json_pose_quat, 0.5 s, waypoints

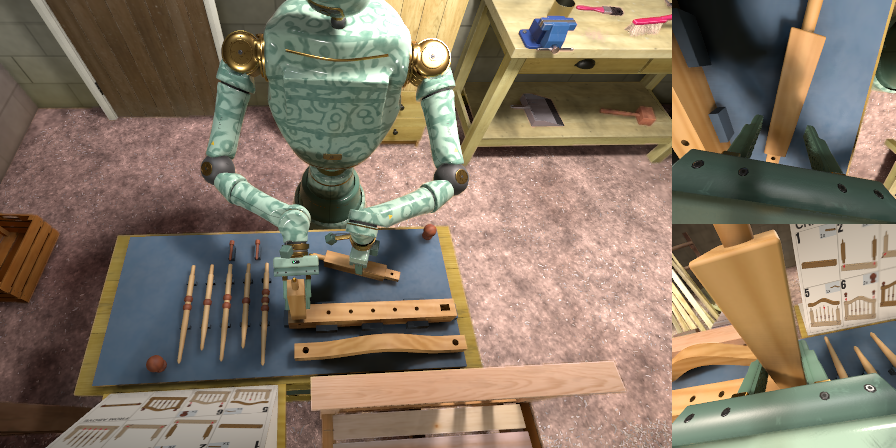R 634 -77 165, 90 8 -43, 9 -100 0, 39. L 471 95 86, 2 8 -100, -97 23 0, 58. Base. Camera 922 -13 1064, -50 3 -86, -2 100 4
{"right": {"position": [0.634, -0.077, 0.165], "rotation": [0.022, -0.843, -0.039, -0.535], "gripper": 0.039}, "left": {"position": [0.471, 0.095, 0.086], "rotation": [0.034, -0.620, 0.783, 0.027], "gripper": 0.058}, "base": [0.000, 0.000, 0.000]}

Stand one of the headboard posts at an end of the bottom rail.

{"right": {"position": [0.634, -0.078, 0.166], "rotation": [0.022, -0.843, -0.039, -0.536], "gripper": 0.051}}
